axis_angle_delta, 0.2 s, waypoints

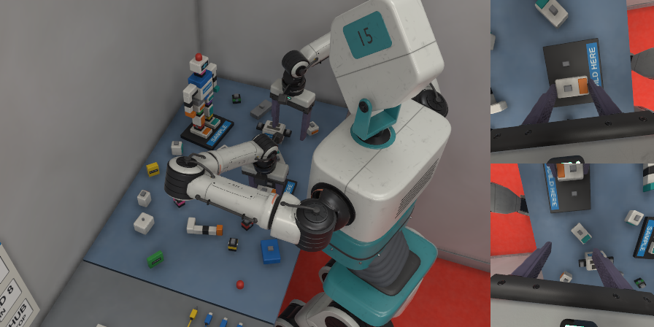R 415 -165 154, 0 0 -100, 99 14 0, 90. L 357 10 49, 8 -19 -98, -93 -37 0, 68. Base. Camera -293 857 1389, 43 -50 -75, -75 -66 1

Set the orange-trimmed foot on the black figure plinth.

right position: 2.2 0.6 -4.0; rotation: 0.02 -0.01 -1.00 17.2
left position: 0.0 0.0 0.0; gripper: 5.8
base: 0.0 0.0 0.0
